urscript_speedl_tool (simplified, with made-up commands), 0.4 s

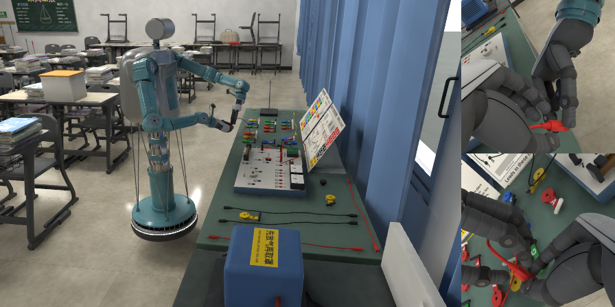R -3 630 1939, 42 21 88, 71 53 -46, 1, tips 14 36 125, 16 59 125, 6 44 67. L 16 606 1944, -19 98 4, 6 -2 100, 25, tips 15 -27 124, 24 -67 125, 7 -67 125. Base. Camera 759, 0 39 92, 100 0 0

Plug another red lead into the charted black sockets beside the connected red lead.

right: speedl(in_tool([0.000, 0.000, 0.000, 0.00, 0.00, 0.00]), a=5)
right: rq_move(254)
right: set_thumb([0.000, 0.000, 0.000])
right: set_index([0.000, 0.000, 0.000])
right: set_middle([0.000, 0.000, 0.000])
left: speedl(in_tool([0.000, 0.000, 0.005, -0.01, -0.02, 0.00]), a=5)
left: rq_move(189)
left: set_thumb([0.000, 0.000, 0.000])
left: set_index([0.000, 0.000, 0.000])
left: set_middle([0.000, 0.000, 0.000])
set_base([0.000, 0.000, 0.000])
